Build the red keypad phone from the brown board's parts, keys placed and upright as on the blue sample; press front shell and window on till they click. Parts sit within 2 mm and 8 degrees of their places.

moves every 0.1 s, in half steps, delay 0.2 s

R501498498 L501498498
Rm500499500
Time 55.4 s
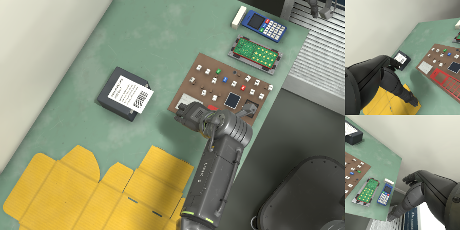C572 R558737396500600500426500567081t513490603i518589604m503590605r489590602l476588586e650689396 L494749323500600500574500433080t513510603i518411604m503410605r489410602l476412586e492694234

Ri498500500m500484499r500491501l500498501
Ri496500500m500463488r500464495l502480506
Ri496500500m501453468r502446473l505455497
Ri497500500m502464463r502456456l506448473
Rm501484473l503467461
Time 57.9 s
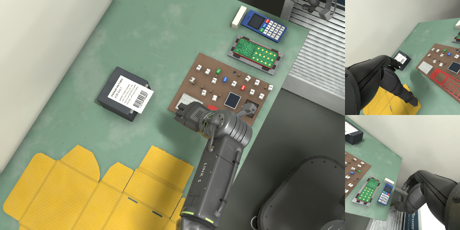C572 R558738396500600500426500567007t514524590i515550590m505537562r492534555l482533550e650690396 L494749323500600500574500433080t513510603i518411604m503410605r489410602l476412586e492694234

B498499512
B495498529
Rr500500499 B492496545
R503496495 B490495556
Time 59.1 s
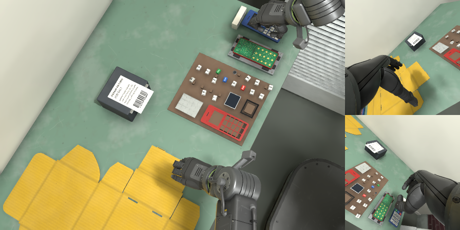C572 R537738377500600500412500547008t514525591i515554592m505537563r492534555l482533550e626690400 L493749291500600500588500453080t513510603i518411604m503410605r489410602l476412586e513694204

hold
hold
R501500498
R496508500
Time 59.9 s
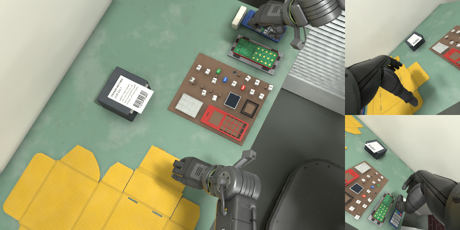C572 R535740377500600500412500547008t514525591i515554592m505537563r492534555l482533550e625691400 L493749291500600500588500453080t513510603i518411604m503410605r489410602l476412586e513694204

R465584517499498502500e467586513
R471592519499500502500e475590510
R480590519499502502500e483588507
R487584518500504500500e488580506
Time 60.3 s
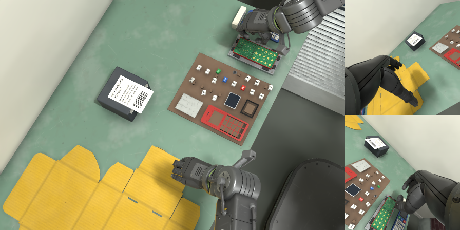C572 R528753380500600500411500545008t514525591i515554592m505537563r492534555l482533550e619703402 L493749291500600500588500453080t513510603i518411604m503410605r489410602l476412586e513694204

R495566515e494564499
R497544510e500546500
R502522505e498522499
R502508501e498508499
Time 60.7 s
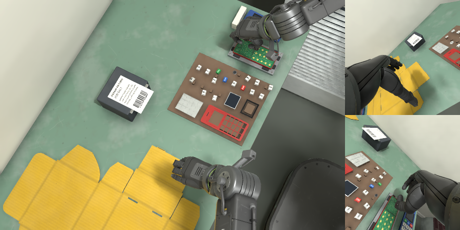C572 R526767383501600500411501547008t514525591i515554592m505537563r492534555l482533550e616717403 L493749291500600500588500453080t513510603i518411604m503410605r489410602l476412586e513694204

hold
hold
hold
hold
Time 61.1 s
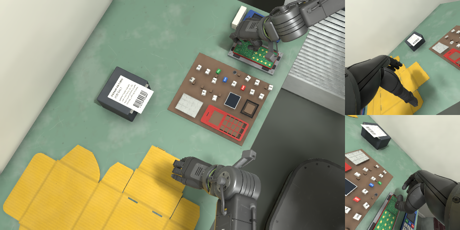C572 R526769384500600500412500547008t514525591i515554592m505537563r492534555l482533550e616720403 L493749291500600500588500453080t513510603i518411604m503410605r489410602l476412586e513694204

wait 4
R491504491500502500500
R478510481
R461518466
R447526453502504501500
R433534441
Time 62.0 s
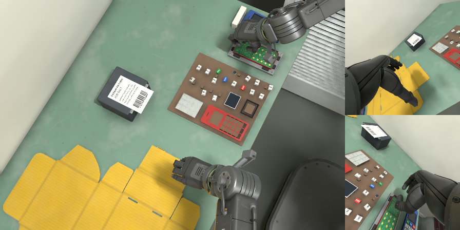C572 R525770383500600500412500547008t514525591i515554592m505537563r492534555l482533550e614720403 L493749291500600500588500453080t513510603i518411604m503410605r489410602l476412586e513694204

R424538432501504503500
R419542428499504502500e403522453
R417546427499504502500
R416548429501504503500
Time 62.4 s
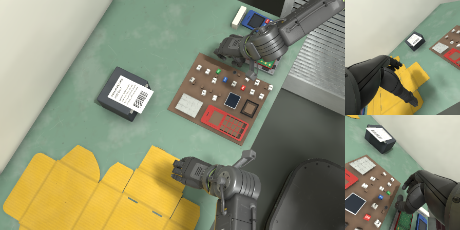C572 R515775375501600500413500549008t514525591i515554592m505537563r492534555l482533550e600724398 L493749291500600500588500453080t513510603i518411604m503410605r489410602l476412586e513694204

R418550430
R425550433501504503500
R434550439501504503500
R447544453
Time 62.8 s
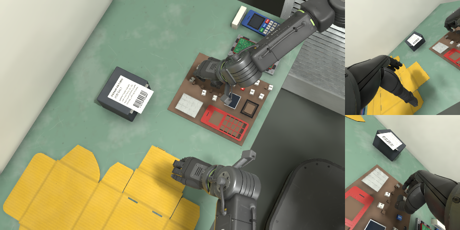C572 R497785361500600500414500551008t514525591i515554592m505537563r492534555l482533550e583729388 L493749291500600500588500453080t513510603i518411604m503410605r489410602l476412586e513694204

R461538466501502503500
R476530480
R489520490
R497510496e490502489
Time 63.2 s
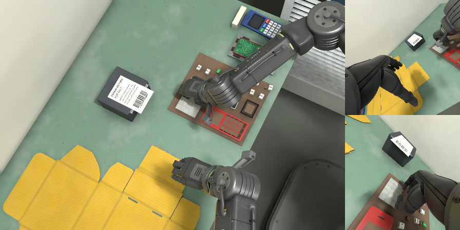C572 R487793352500600500415500553008t514525591i515554592m505537563r492534555l482533550e573734376 L492749291500600500588500453080t513510603i518411604m503410605r489410602l476412586e513694204

hold
R503500499
hold
hold
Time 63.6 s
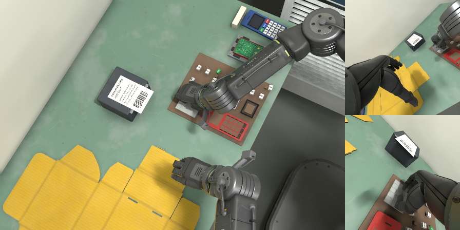C572 R485796351499600500415499553008t514525591i515554592m505537563r492534555l482533550e571735374 L493749291500600500588500453080t513510603i518411604m503410605r489410602l476412586e513694204

hold
hold
R504498502
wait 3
R501506503
R501512503
R502516501
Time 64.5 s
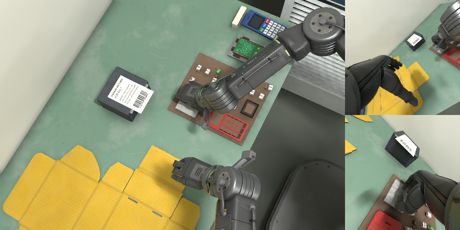C572 R485796351499600500415499553008t514525591i515554592m505537563r492534555l482533550e571735374 L493749291500600500588500453080t513510603i518411604m503410605r489410602l476412586e513694204

R502514501
R502508501
R502504501
hold
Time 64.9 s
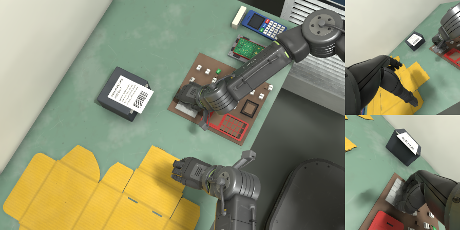C572 R485798351499600500415499553008t514525591i515554592m505537563r492534555l482533550e571737373 L493749291500600500588500453080t513510603i518411604m503410605r489410602l476412586e513694204

Rt500504500i500495500 L502498501
hold
Rt500504500
Ri500495500
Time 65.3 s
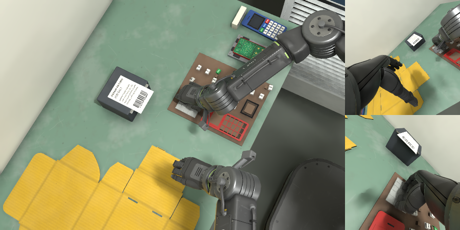C572 R485799351499600500415499553006t514527591i515552591m505537563r492534555l482533550e571737373 L493749291500600500588500453080t513510603i518411604m503410605r489410602l476412586e513694204

Rt500499499i500498499m500500499l500500499
Rt501501498i501497498m500500497r500500498l500500498
R503500499
R503494499t501504499i501496499m500500497r500500497l501500498
R503486499t500504499m500500497l501500498
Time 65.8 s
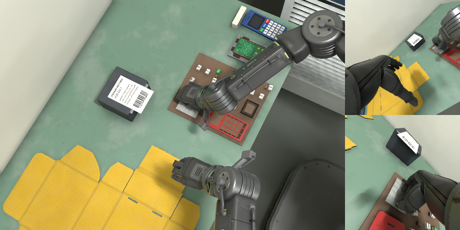C572 R485799351499600500415499553004t515527590i515550591m505537561r492534554l482533549e571737373 L492749291500600500588500453080t513510603i518411604m503410605r489410602l476412586e513694204

R502474501r500500498
R504474502m500500497r500500498l500500498
R504482502
hold
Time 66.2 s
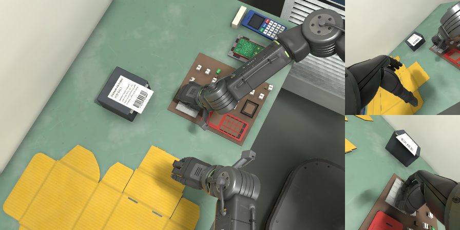C572 R485796351499600500415499553004t515527590i516549592m505537557r492533552l482533547e571736374 L492749291500600500588500453080t513510603i518411604m503410605r489410602l476412586e513694204

hold
Rm500501499r500501499l500501499
hold
R505494503
R514486509
R531478519502502501500r500501499l500500499
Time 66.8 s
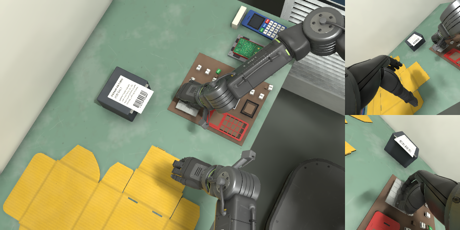C572 R485795351499600500415499553004t515527590i516549592m505538555r492534550l482534545e571735374 L492749291500600500588500453080t513510603i518411604m503410605r489410602l476412586e513694204

R549474532
R569476546502502501500e553478561
R583478558502500501500
R596484564504500502500
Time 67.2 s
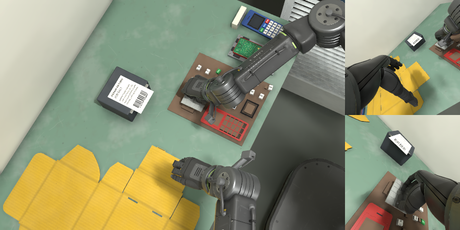C572 R491792355499600501416498554004t515527590i516549592m505538555r492535549l482534544e575734379 L492749291500600500588500453080t513510603i518411604m503410605r489410602l476412586e513694204

R601488566
R601492566503502499500
R601494568503502499500e597486553
R601498568e600486546
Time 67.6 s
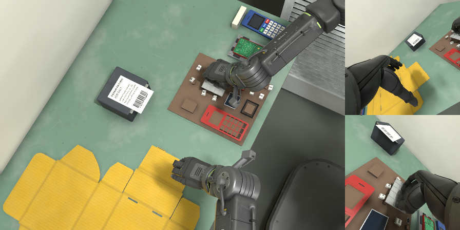C572 R507789366497600503416496554004t515527590i516549592m505538555r492535549l482534544e589731391 L493749291500600500588500453080t513510603i518411604m503410605r489410602l476412586e513694204

R601500568503500499500e605482541
R600506565503500499500
R598510564
R588512557502502501500
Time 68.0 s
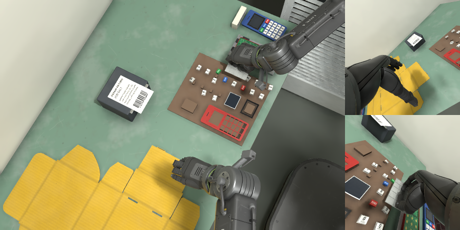C572 R524789378497600505416495554004t515527590i516549592m505538555r492535549l482534544e607729400 L493749291500600500588500453080t513510603i518411604m503410605r489410602l476412586e513694204

R573516546502502501500
R552520531
R533522520
R517522510501500498500
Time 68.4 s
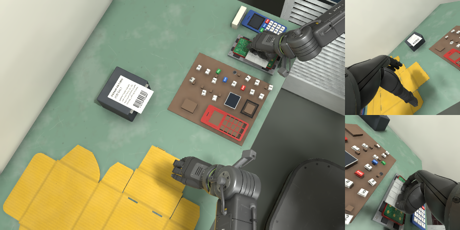C572 R539791387496600506416493555004t515527590i516549592m505538555r492535549l482534544e625727404 L493749291500600500588500453080t513510603i518411604m503410605r489410602l476412586e513694204

R509518504
R504514502
R503510499
R501506498
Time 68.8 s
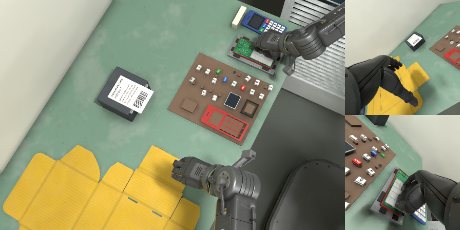C572 R542795389497600506416494554004t515527590i516549592m505538555r492535549l482534544e629728404 L493749291500600500588500453080t513510603i518411604m503410605r489410602l476412586e513694204

R500502496
R498500495
hold
R500500496496500503500
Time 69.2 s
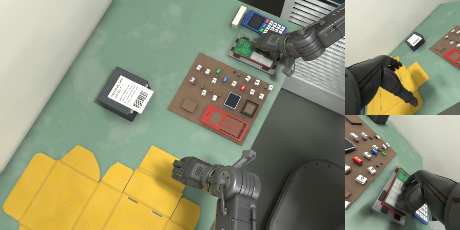C572 R542796389497600506416494554004t515527590i516549592m505538555r492535549l482534544e629729404 L493749291500600500588500453080t513510603i518411604m503410605r489410602l476412586e513694204

R501500498491500505500
R503500499490500506500
R504500497491500505500
R506500496
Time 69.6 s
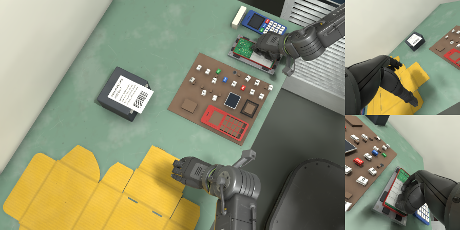C572 R541796389495600503416494555004t514527590i516549592m505538555r492535549l482534544e629729403 L493749291500600500588500453080t513510603i518411604m503410605r489410602l476412586e513694204

R507500495t502504499i500496498
hold
R504500497497500496500
hold
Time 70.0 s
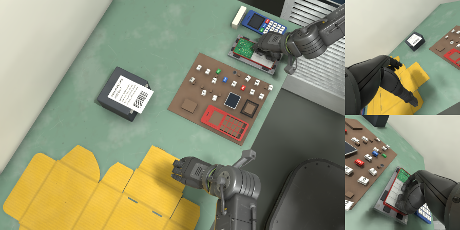C572 R542797388494600501417494555004t515527591i515549592m505538555r492535549l482534544e631729403 L493749291500600500588500453080t513510603i518411604m503410605r489410602l476412586e513694204

R502500501497500496500
hold
hold
hold
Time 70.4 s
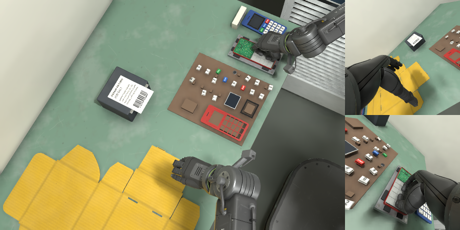C572 R542797388496600499416497555004t515527591i515550592m505538555r492535549l482534544e631729404 L493749291500600500588500453080t513510603i518411604m503410605r489410602l476412586e513694204

Rt501503499i501496498
Rt500501499i500499499
Rt500499500i500501500
Rt500498500i500502500
R501498498i500502500
R501492498t500499500i500502500m500499503r500500502l500500501
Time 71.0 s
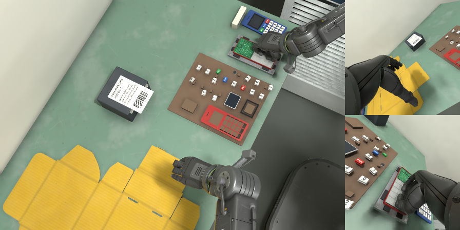C572 R542797388496600499416497555005t515527591i515550592m505538555r492535549l482534544e631729404 L493749291500600500588500453080t513510603i518411604m503410605r489410602l476412586e513694204

R501486498500498500500t499499500i499503500m500499504
R499482497498492499500t499494500i499508499m500499506r500498503l501499505
R498484495498484499500t498489499i498513499r500498503
R494484490496472498500t497487501i498514500m500500503r500498503e501480503
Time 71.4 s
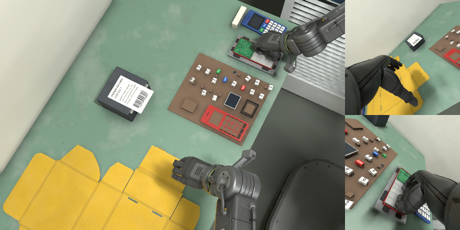C572 R542796388496600499416497554008t515525591i515553592m505537558r492535550l482534545e631728404 L493749291500600500588500453080t513510603i518411604m503410605r489410602l476412586e513694204

R488484483495462497500t499489500r500500502e495482502
R483484476495458497500l500500501
R476486471495456497500r500500501
R475488468494456499500r500500501
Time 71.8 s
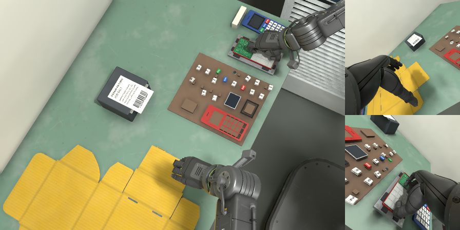C572 R541793386498600496408500538029t513511591i513568592m505536562r492533554l482533549e631726404 L493749291500600500588500453080t513510603i518411604m503410605r489410602l476412586e513694204

R473490467492456498500
R474492466492456498500
R474494466493456497500r500501501
R473494465495456497500
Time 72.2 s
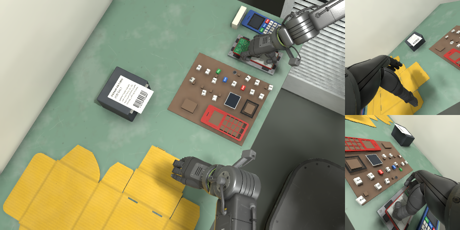C572 R536791381501600492401502512031t513510591i513569592m505536562r492533555l482533550e628724404 L493749291500600500588500453080t513510603i518411604m503410605r489410602l476412586e513694204

R473496465494456499500
R474496466494456499500e456496495
R474496466494456499500e451500492
R474498466495456497500
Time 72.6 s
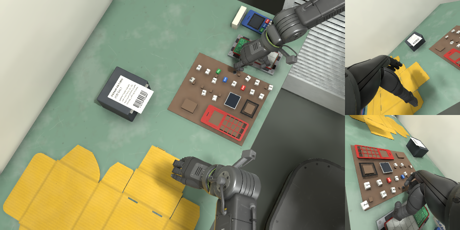C572 R531791374506599489401504485031t513510591i513569592m505536562r492534556l482533550e621723404 L493749291500600500588500453080t513510603i518411604m503410605r489410602l476412586e513694204

R473500465493456497500
R473500465492456498500
R475500464494456499500
R475502464494456499500
